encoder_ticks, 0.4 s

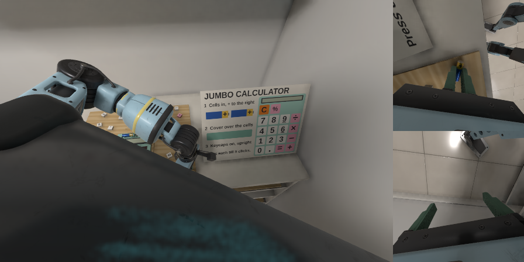R joints -3 28 -50 52 -163 22 -102, 40 -338 445, 1 0 -100, 62 79 0, 110. L joints 88 41 -116 118 -117 65 -2, 323 177 829, 0 -2 -100, -100 -4 0, 13. Torso joints 505. Base. Head 26 52. Camera 97 33 1423, 55 27 -79, 44 -90 0
2015,2369,1475,2639,192,2301,889,110,3049,2516,726,3394,720,2783,2022,13,505,0,0,2048,2343,2641

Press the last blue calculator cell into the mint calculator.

2014,2369,1475,2640,191,2301,889,110,3094,2616,740,3436,765,2800,1991,0,505,0,0,2048,2341,2639
